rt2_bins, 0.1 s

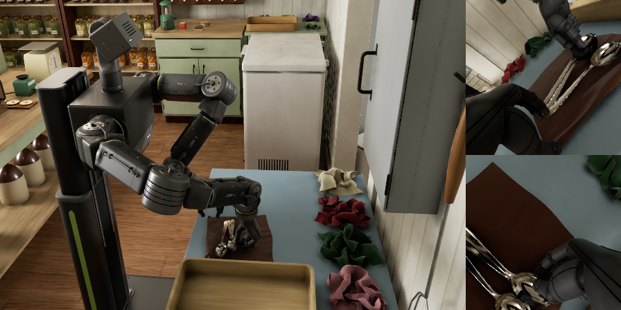R 449 -182 795, -59 -8 -81, 80 12 -59, 0, tips 14 36 103, 20 49 105, 5 47 104, -8 36 47, -19 35 43. L 340 -44 798, 10 0 -99, -99 0 -10, 37, tips 12 -14 104, 20 -64 106, 5 -64 105, -8 -34 56, -18 -33 50. Base. Camera 596 -1253 1675, -13 87 -47, 99 13 -3

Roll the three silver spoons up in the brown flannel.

0 125 127 128 127 130 126 255 128 128 128 128 128 128 128 128 128 128 128 128 128 128 128 128 128 128 128 128 128 136 128 128 128 128 128 128 128 128 128 128 128 128 128 128 128 128 128 128
